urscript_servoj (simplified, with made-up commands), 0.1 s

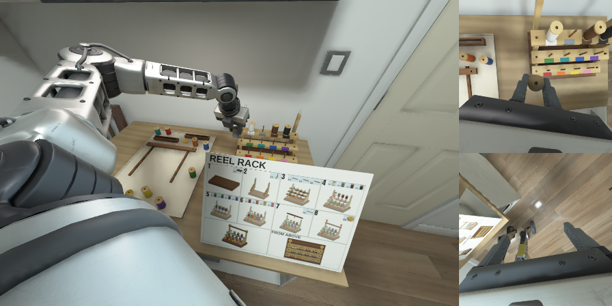R joints 101 71 -94 114 -84 94 -136, 386 -314 264, 0 0 -100, 0 -100 0, 110. L joints 106 66 -116 102 73 -62 56, 512 362 203, 40 10 -91, 23 -97 0, 29. Torso joints 475. Base. Head 40 43. Camera 103 53 553, 56 47 -68, 64 -77 0
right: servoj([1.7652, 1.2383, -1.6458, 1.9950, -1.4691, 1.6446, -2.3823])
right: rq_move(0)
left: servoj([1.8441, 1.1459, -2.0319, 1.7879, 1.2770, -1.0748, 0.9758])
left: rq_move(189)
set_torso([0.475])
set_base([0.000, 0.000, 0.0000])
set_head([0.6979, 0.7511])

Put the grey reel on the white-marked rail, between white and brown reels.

right: servoj([1.7671, 1.2387, -1.6442, 1.9942, -1.4663, 1.6468, -2.3830])
left: servoj([1.8524, 0.9707, -2.0139, 1.5902, 1.3506, -1.1082, 1.0185])
left: rq_move(255)
